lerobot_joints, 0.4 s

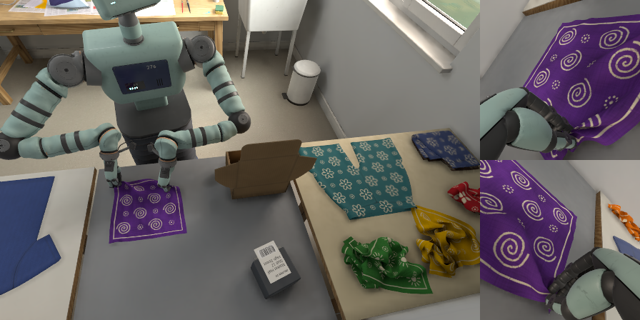R joints 47 59 -76 142 65 -126 159, 322 -198 810, -8 3 -100, 91 -41 -9, 0, tips 13 34 103, 17 46 104, 4 47 104. L joints 60 28 -70 110 62 -98 92, 401 -22 810, -14 7 -99, -88 45 16, 0, tips 13 -33 106, 18 -45 106, 4 -45 106. Torso joints 235. Base. Camera 968 16 1704, -54 26 -80, 35 93 6
{"right_j1.pos": 46.6, "right_j2.pos": 59.4, "right_j3.pos": -75.9, "right_j4.pos": 142.3, "right_j5.pos": 64.8, "right_j6.pos": -126.4, "right_j7.pos": 159.2, "right_grip.pos": 0, "right_thumb_x.pos": 13.2, "right_thumb_y.pos": 33.9, "right_thumb_z.pos": 102.7, "right_index_x.pos": 17.0, "right_index_y.pos": 45.7, "right_index_z.pos": 104.1, "right_middle_x.pos": 3.6, "right_middle_y.pos": 46.8, "right_middle_z.pos": 103.9, "left_j1.pos": 59.7, "left_j2.pos": 27.7, "left_j3.pos": -69.7, "left_j4.pos": 110.4, "left_j5.pos": 62.4, "left_j6.pos": -97.6, "left_j7.pos": 92.3, "left_grip.pos": 0, "left_thumb_x.pos": 12.8, "left_thumb_y.pos": -32.8, "left_thumb_z.pos": 105.9, "left_index_x.pos": 18.2, "left_index_y.pos": -44.9, "left_index_z.pos": 106.2, "left_middle_x.pos": 3.8, "left_middle_y.pos": -44.6, "left_middle_z.pos": 106.2, "t1.pos": 235.3, "forward.pos": 0.0, "left.pos": 0.0, "turn_left.pos": 0.0}

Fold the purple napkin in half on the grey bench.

{"right_j1.pos": 45.6, "right_j2.pos": 58.8, "right_j3.pos": -76.7, "right_j4.pos": 141.8, "right_j5.pos": 63.0, "right_j6.pos": -126.1, "right_j7.pos": 159.2, "right_grip.pos": 0, "right_thumb_x.pos": 13.6, "right_thumb_y.pos": 38.2, "right_thumb_z.pos": 101.3, "right_index_x.pos": 16.9, "right_index_y.pos": 42.6, "right_index_z.pos": 102.8, "right_middle_x.pos": 3.6, "right_middle_y.pos": 46.1, "right_middle_z.pos": 103.6, "left_j1.pos": 58.4, "left_j2.pos": 27.8, "left_j3.pos": -70.4, "left_j4.pos": 110.7, "left_j5.pos": 59.7, "left_j6.pos": -96.4, "left_j7.pos": 92.2, "left_grip.pos": 0, "left_thumb_x.pos": 13.8, "left_thumb_y.pos": -47.7, "left_thumb_z.pos": 100.7, "left_index_x.pos": 16.9, "left_index_y.pos": -34.4, "left_index_z.pos": 102.2, "left_middle_x.pos": 3.3, "left_middle_y.pos": -39.1, "left_middle_z.pos": 103.3, "t1.pos": 235.4, "forward.pos": 0.0, "left.pos": 0.1, "turn_left.pos": 0.0}
